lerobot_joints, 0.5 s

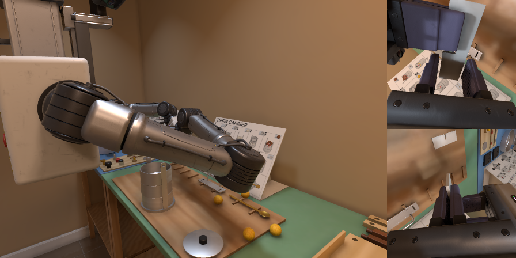R joints 63 25 -72 114 77 -60 -100, 425 69 1069, -2 71 -71, -2 71 71, 3. L joints 70 47 -78 112 99 -53 -123, 478 85 1067, 1 -71 -71, 0 71 -71, 38. Torso joints 492. Base. Camera -31 -741 1331, 55 81 -21, 82 -57 -3
{"right_j1.pos": 63.0, "right_j2.pos": 24.7, "right_j3.pos": -71.8, "right_j4.pos": 114.0, "right_j5.pos": 76.8, "right_j6.pos": -60.5, "right_j7.pos": -99.7, "right_grip.pos": 3, "left_j1.pos": 70.3, "left_j2.pos": 46.7, "left_j3.pos": -78.1, "left_j4.pos": 112.3, "left_j5.pos": 98.7, "left_j6.pos": -52.7, "left_j7.pos": -122.8, "left_grip.pos": 40, "t1.pos": 491.8, "forward.pos": 0.0, "left.pos": 0.0, "turn_left.pos": 0.0}

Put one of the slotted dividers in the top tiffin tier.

{"right_j1.pos": 63.0, "right_j2.pos": 24.7, "right_j3.pos": -71.8, "right_j4.pos": 114.0, "right_j5.pos": 76.8, "right_j6.pos": -60.5, "right_j7.pos": -99.7, "right_grip.pos": 1, "left_j1.pos": 72.0, "left_j2.pos": 50.1, "left_j3.pos": -76.6, "left_j4.pos": 113.7, "left_j5.pos": 101.9, "left_j6.pos": -56.0, "left_j7.pos": -121.1, "left_grip.pos": 45, "t1.pos": 491.8, "forward.pos": 0.0, "left.pos": -0.1, "turn_left.pos": 0.0}
